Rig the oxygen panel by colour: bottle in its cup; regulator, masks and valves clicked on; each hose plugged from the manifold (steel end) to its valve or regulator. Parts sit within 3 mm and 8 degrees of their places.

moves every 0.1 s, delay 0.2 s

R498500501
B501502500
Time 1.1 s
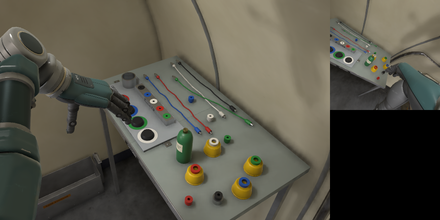C542 R462614362499600500592501540096t515488623i521606624m504606625r487607622l472604602e455573270

B505508500
B511516501
R499500503 B518526501
B523534502
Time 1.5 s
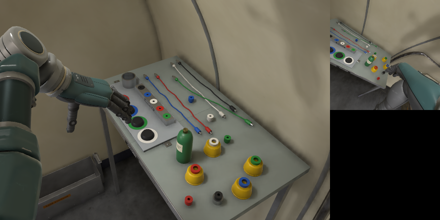C542 R462613363499600500592501540096t515488623i521606624m504606625r487607622l472604602e455573272

B528541502
B532547503
B535552503
B537556503
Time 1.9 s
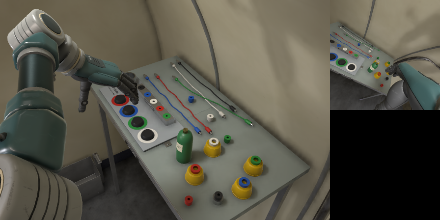C542 R465614382499600500591501541096t515488623i521606624m504606625r487607622l472604602e458573288

B539559503
B541561503
B542562503
B542561503
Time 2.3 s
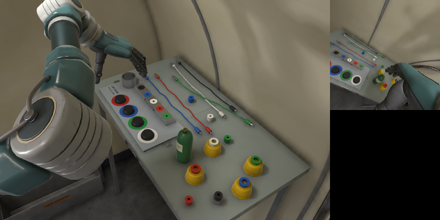C542 R469614409499600500591501541096t515488623i521606624m504606625r487607622l472604602e463573314

B540559503
B538556502
B535552502
B531546502
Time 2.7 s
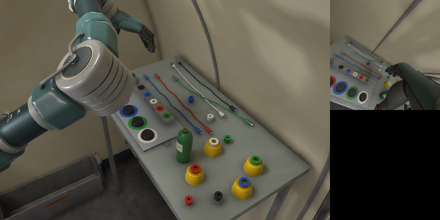C542 R474614440499600500591501542096t515488623i521606624m504606625r487607622l472604602e468573344

B527540502
B522533502
B517526501
B511517501
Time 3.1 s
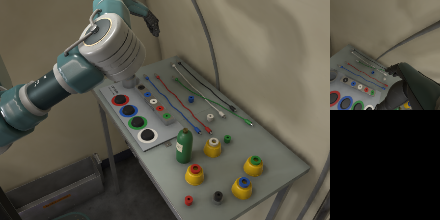C542 R476614462499600499591501543096t515488623i521606624m504606625r487607622l472604602e472573368

B506508500
hold
hold
hold
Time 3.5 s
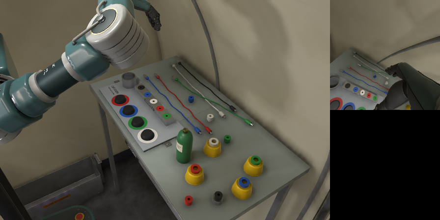C542 R477614470499600499590501543096t515488623i521606624m504606625r487607622l472604602e473573377

hold
hold
hold
hold
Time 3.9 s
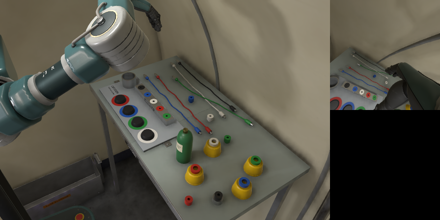C542 R478614469499600500590501543096t515488623i521606624m504606625r487607622l472604602e474573377

hold
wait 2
Re499503501
R498499501e498506501
Re497508501
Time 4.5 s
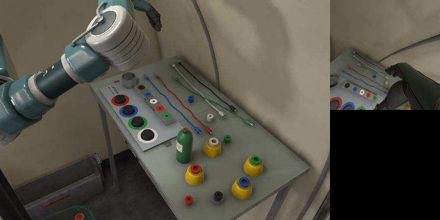C542 R478614469499600500590501543096t515488623i521606624m504606625r487607622l472604602e474573377

Re497510501
Re496512501
Re495513501
Re495514502
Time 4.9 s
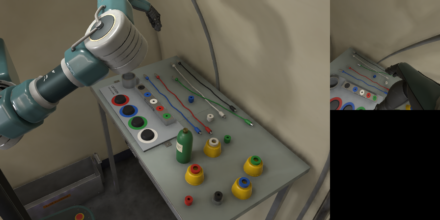C542 R478614469499600500590501543096t515488623i521606624m504606625r487607622l472604602e473575377

Re495514502
Re495514502
Re494514502
R499500501e494514503
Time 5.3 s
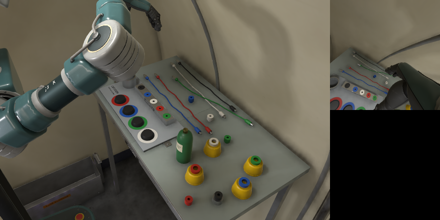C542 R478614469499600500590501543096t515488623i521606624m504606625r487607622l472604602e470581378

Re495513503
Re496511503
R498501500e497509502
Re498507502
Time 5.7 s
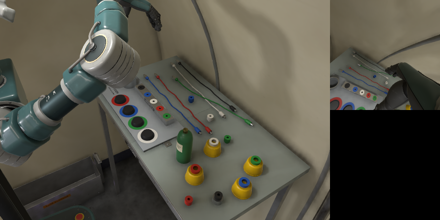C542 R478613469499600500590501543096t515488623i521606624m504606625r487607622l472604602e468586379

hold
hold
hold
hold
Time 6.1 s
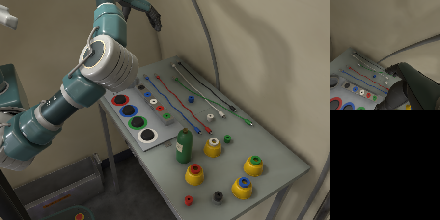C542 R478614469499600500590501543096t515488623i521606624m504606625r487607622l472604602e467589379

hold
Rr500499500
Ri501500500m501500500r500480501l501492504
Ri502500500m502500500r501448487l503463506
Rr502437457l507439486
Ri502500500r502456447l507444457
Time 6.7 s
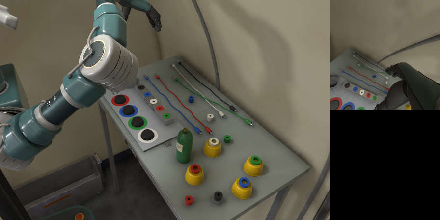C542 R478614469499600500590501543096t515488623i521606624m504606625r487602622l472603603e467589379

Rr502484459l505472452
Rr501498486l501496470
Rr500500498l500501493
R499500499t500502501i500494501m500497500r500500497l500500497
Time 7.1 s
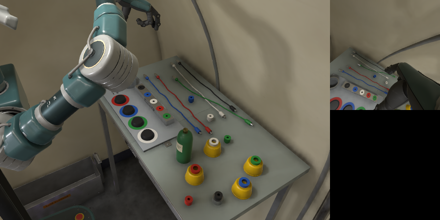C542 R478614469499600500590501543096t515488623i524605624m506606625r490540572l480537570e467589379

R503505492t500508501i500489501m500492500l500500498
R509511483500501500500t500511501i500486501m500488500
R516519472t500512501i500488500m500488500
R520523465500501500500t500512500i500491500m500488500
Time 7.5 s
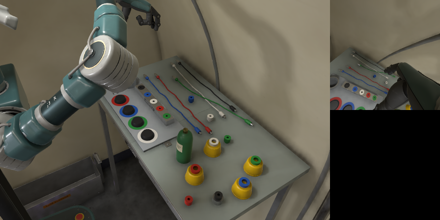C542 R478614468499600500590501543096t515490624i524599625m506603625r490540567l479539560e468589378

R523526460500501499500t500505500i500496500m500495500
R523527459500502499500t500505500i500497500m501495500
R523528459t500504500m500498500
R523527460499501500500t500516500i499493500m500493500r500501498l500500499
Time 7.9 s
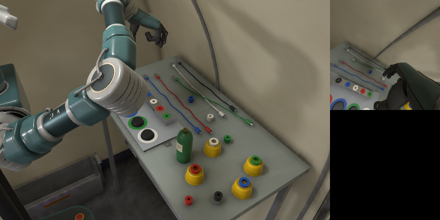C542 R486623455499600500591501541069t515504624i524587626m506589625r490540566l479539559e473595364

R523527459499501500500t500501500i500499500m500499500r500500499l500500501e502522457
R523527459500502500500t500512499i500494500m500493499r500500498l500500499
R523527459t500494500i500503500m500501500r500500501l500500501
R524527459i500503500
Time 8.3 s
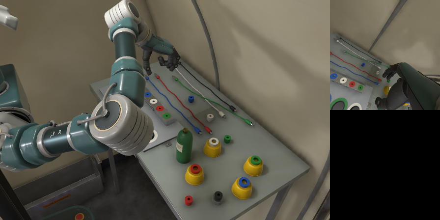C542 R496635438500600500592500540054t515514625i523582626m506584625r490540565l479539559e475604347

R524527460499501499500
R523526460499502499500
R521525463
R518523468500501500500
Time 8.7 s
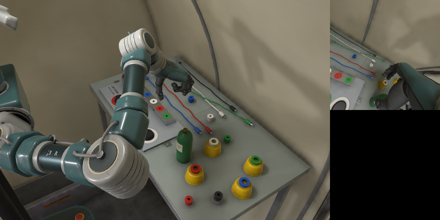C542 R506646420500600500592500538061t515509625i523585626m506585625r490540566l478539560e473615330

R513521477
R507519486
R503511494
hold
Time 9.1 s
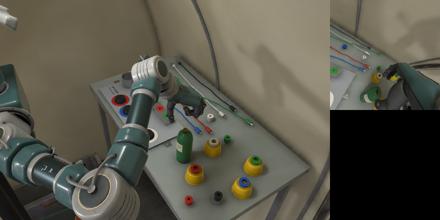C542 R513656407500600500593500537062t515508625i524585626m506585625r490540566l478539560e469623319

hold
R498499501
hold
hold
hold
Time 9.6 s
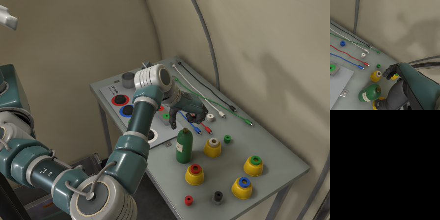C542 R514659405500600500593500537062t515508625i524585626m506585625r490540566l478539560e469625318

R498499501
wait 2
R497510500e498502497
R496521500e497505494
R497530500
R498531500
R498528500
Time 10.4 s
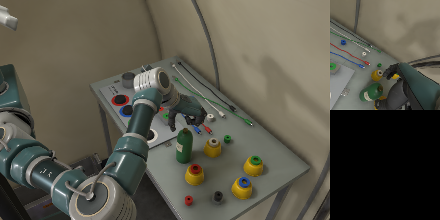C542 R514663405500600500593500537062t515508625i524585626m506585625r490540566l478539560e468625317

R498522500
R498512501
hold
R499500501
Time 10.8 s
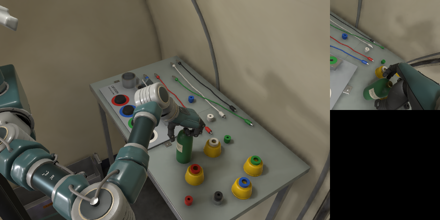C542 R514674405500600500593500536062t515508625i524585626m506585625r490540566l478539560e468629316

hold
hold
Rt500505500i500495500m500494500
Rt500511500i500489500m500489500
Rt500511500i500489500m500488500
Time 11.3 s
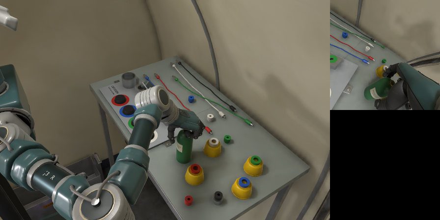C542 R514675405500600500593500536062t515508625i524585626m506585625r490540566l478539560e468630316

Rt500510500i500490500m500501500
Rt500506499i500499500m500497499r500500499l501500499
Rt501520496i499493499m500490497r500500497l501500497
Rt503531491i498486496m500481494
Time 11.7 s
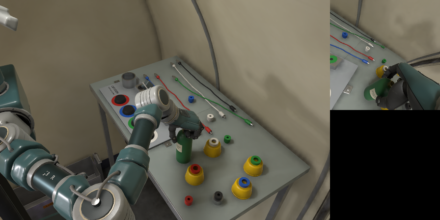C542 R514675405500600500593500536046t515516625i524576626m506579626r490540566l478539560e468630316

Rt503531491i498484496r500500497
Rt503534489i498480495m500478493r500500497l501500497
hold
Rr500500497
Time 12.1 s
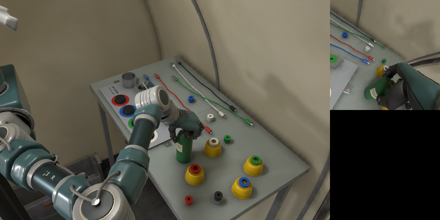C542 R514675405500600500593500536043t515519624i524576625m506578625r490540563l479539557e468630316

Rm499479494r500500497l500500498
hold
R498497500t503528493i498486497m499483496r500501497l500500498
R498487500t502525494i498487497m500485496l500501498
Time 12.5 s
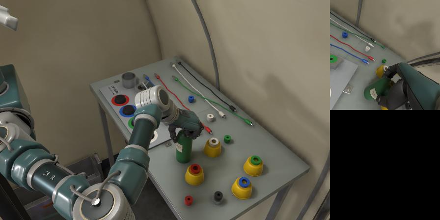C542 R514675405500600500593500536043t515518624i524575625m506577625r490540559l479539554e468630316

R498474502
R493462510t502528492i499486497m501484495r499501499
R486458521500498499500t502531491i499484497m500482495l500501499
R478469536500496500500t503535489i498482496m500480494r499501499e512479525
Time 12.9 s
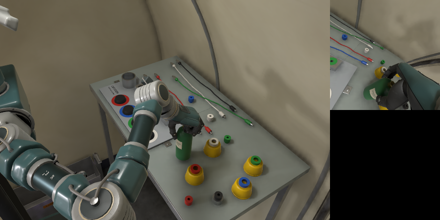C542 R513669405500600500593500536043t516518625i523575625m505577625r491541557l479540552e468629316

R473483546500494500500r500501499l500501499e515481533
R470494551500494500500r500502499e516484538
R469497551500494500500e515487541
R469496551500493500500e514488543
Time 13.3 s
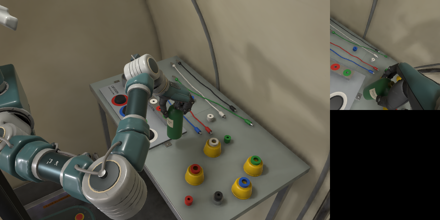C542 R505659420500600500591500542043t516518624i524574625m506577626r490542556l478541551e473621326

R468496551500493500500e512489545
R469496551501493500500t502533490i498484496m500482494e509489547
R469497551501493500500e506489548
R469497551501493500500e503490549
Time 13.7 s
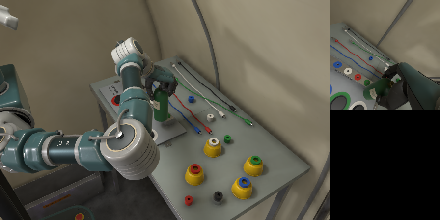C542 R493658441500600499587500550043t516518624i524574625m506577626r490543556l478541551e479615344

R469497551500494500500t502532491
R469496551500494500500
R469495551500493500500
R468496551501493500500i498485497
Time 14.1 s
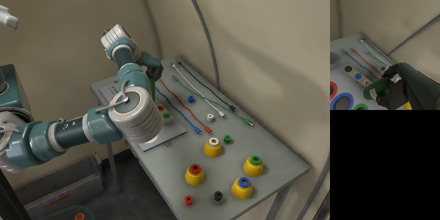C542 R482658462500600499582500558043t515518625i524574625m506577626r490543556l478541551e481611364

R469496551501493500500
R469496551501493500500
R470496550500493499500
R471498547500494499500
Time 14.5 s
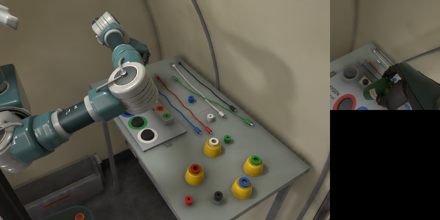C542 R470657483500600500576500565043t515518625i523575625m506577626r490543556l478541551e478609385

R474499543500495500500
R480503533501497500500
R486507522501498500500
R493506509
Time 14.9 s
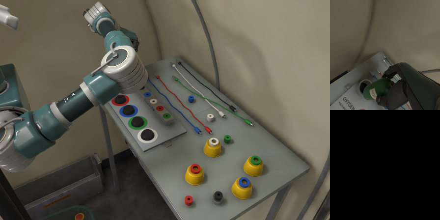C542 R460656502500600499570501571043t515518625i523575625m506577626r490543556l478541551e471609404

R497502502
hold
hold
hold
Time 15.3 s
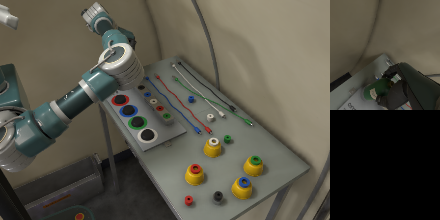C542 R458659506500600500569500572043t515518625i523575625m506577626r490543556l478541551e469611409

hold
Rt501531491
R500498498
hold
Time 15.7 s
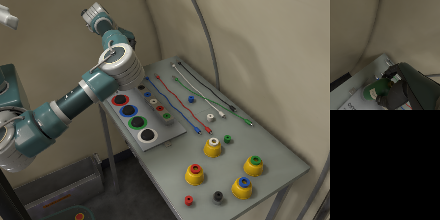C542 R458659506500600500569500572043t515518625i523575625m506577626r490543556l478541551e469611409

hold
hold
R501501501
R504504503499500500500
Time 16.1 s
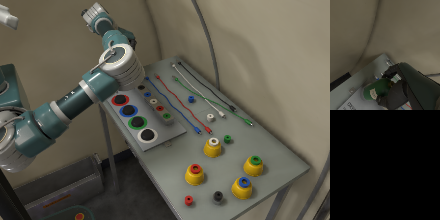C542 R458659506500600500569500572043t515518624i523574625m506577626r490543556l478541551e469611409

R505505503
R504504501
R501504499
R500504499
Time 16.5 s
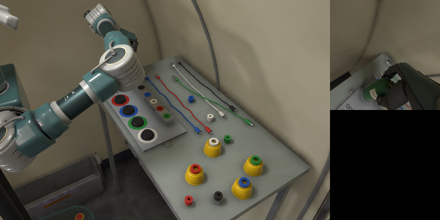C542 R460661507500600499569501572043t515518624i523574625m506577626r490543556l478541551e469612410

hold
hold
hold
R499505499
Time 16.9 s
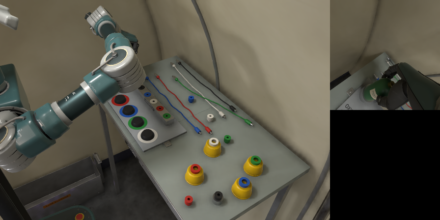C542 R460662507500600499569501572043t515518624i523574625m506577626r490543556l478541551e469613410

R499513499
R499518499e505515502
R499517500e506521503
R499515500e505519502
R499513499
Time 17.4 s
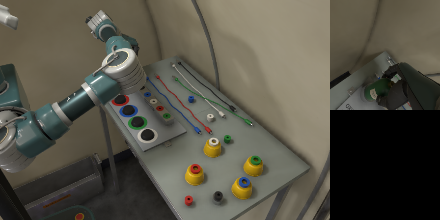C542 R460667506500600499569501572043t515518624i523574625m506577626r490543556l478541551e470616410

R498506499
hold
hold
Rt503531491
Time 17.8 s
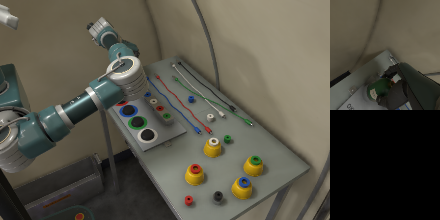C542 R460673507500600499569501572043t515518624i523574625m506577625r490543556l478541551e472621410

hold
R499501500t501516497i499492499m500491498
Rt499500500i500500501m500499500
Rt500499500i500501500m500501500
Rt500499500i500502500m500502500
R499494499t500499500i500502499m500502500
R499482499t500498500i500503500m500503500
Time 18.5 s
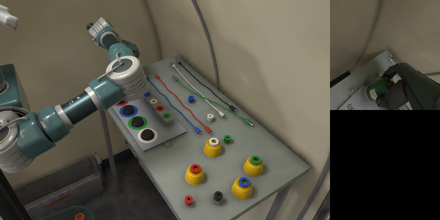C542 R460673507500600499569500572047t515515625i524576626m506578626r490543556l478541551e472621411

R502469495t500492500i500508500m500508500r500498504l500500502
R507463486500501499500i500508500r500499503l500499503
R515471473500503499500t500495500m501504500r500498507l501498506
R522489459500504500500r500500504l500499503
